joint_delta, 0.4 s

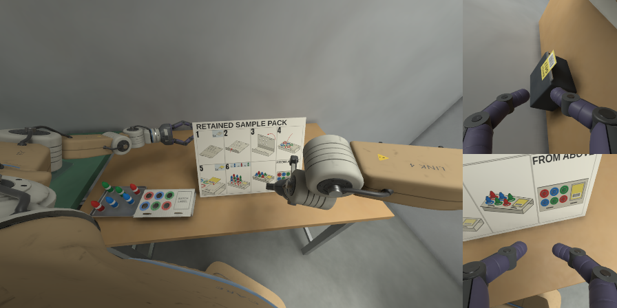R joints 96 -5 -101 98 -77 -30 -93, 422 10 126, 51 15 -84, 28 -96 1, 28, tips 0 -23 146, 0 22 146. L joints 46 71 -79 71 15 34 103, 534 459 136, 81 -53 -26, -44 -24 -87, 23, tips 0 20 146, 0 -20 146. Torso joints 506. Base. Camera 94 40 577, 63 31 -71, 44 -90 0

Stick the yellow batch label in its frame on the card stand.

R500499500500499500501501t500500500i500500500 L515399504498469386461499t500500500i500499501 B500500500
